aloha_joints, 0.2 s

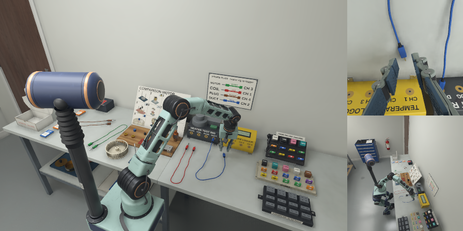R joints 22 36 -17 83 24 55 -62, 560 -296 73, 22 5 -97, -24 97 0, 29. Torso joints 284. Base. Camera -459 -379 909, 79 32 -53, 38 -92 0
[0.392, 0.636, -0.290, 1.446, 0.419, 0.963, -1.082, 0.21, 0.284, 0.000, 0.000, 0.000]

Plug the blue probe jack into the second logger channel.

[0.412, 0.643, -0.282, 1.463, 0.423, 0.946, -1.120, 0.21, 0.284, 0.000, 0.000, 0.000]
